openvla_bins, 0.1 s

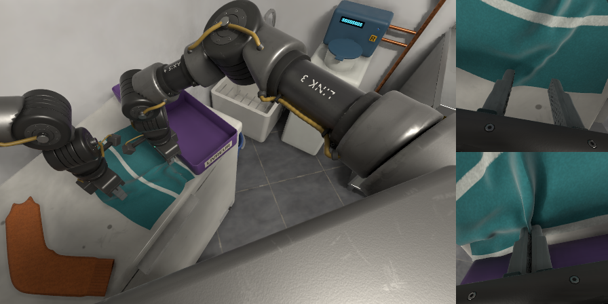R -188 25 713, 0 54 84, -71 -59 38, 2. L -312 106 617, -1 54 84, 82 48 -30, 44. Base. Camera 1488, 0 -54 -84

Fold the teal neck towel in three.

128 128 128 128 128 128 0 128 132 130 127 127 126 103 128 128 128
